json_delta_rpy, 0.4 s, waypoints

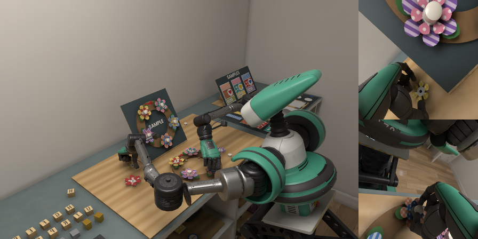R 347 97 41, 0 0 -100, -86 50 0, 6, tips 18 31 106, 18 61 108, 6 43 71, -10 41 63, -21 40 57. L 674 292 20, 2 0 -100, -97 22 -2, 30, tips 16 -16 107, 16 -77 108, 7 -44 74, -10 -40 66, -21 -39 59. Base. Camera -261 983 829, 60 -66 -45, -75 -67 -2

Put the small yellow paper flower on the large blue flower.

{"right": {"position": {"x": 0.3, "y": 0.2, "z": -6.2}, "rotation": {"roll": 0.0, "pitch": -0.2, "yaw": 0.0}, "grip": 0.05, "thumb": {"thumb_x": 0.3, "thumb_y": 0.1, "thumb_z": -0.2}, "index": {"index_x": 0.0, "index_y": -1.0, "index_z": 0.0}, "middle": {"middle_x": -0.1, "middle_y": 0.0, "middle_z": 0.2}, "ring": {"ring_x": -0.1, "ring_y": -0.8, "ring_z": 0.9}, "little": {"little_x": -0.1, "little_y": -0.5, "little_z": 0.4}}, "left": {"position": {"x": 0.1, "y": -0.2, "z": -13.0}, "rotation": {"roll": 0.1, "pitch": -0.3, "yaw": 0.4}, "grip": 0.25, "thumb": {"thumb_x": 0.0, "thumb_y": -5.0, "thumb_z": 0.0}, "index": {"index_x": 0.0, "index_y": 5.0, "index_z": 0.0}, "middle": {"middle_x": 0.0, "middle_y": 0.0, "middle_z": 0.1}, "ring": {"ring_x": 0.0, "ring_y": 0.1, "ring_z": 0.0}, "little": {"little_x": 0.4, "little_y": -0.1, "little_z": -0.8}}, "base": {"forward": -0.4, "left": -0.4, "turn_left": 0.0}}
